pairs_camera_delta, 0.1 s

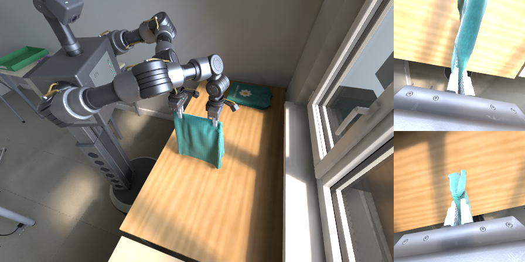R 88 -38 848, 4 66 75, -35 71 -61, 8. L -82 -81 894, 3 66 75, -35 71 -61, 7. Base. Camera 963, -3 -66 -75

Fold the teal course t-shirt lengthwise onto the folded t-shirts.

R: position x=-1 y=-15 z=-17 grip=-1 | L: position x=-2 y=-15 z=-18 rotation rx=+0.1 ry=+0.0 rz=+0.0 grip=-2 | base forward=+0 left=+0 turn_left=+0.0
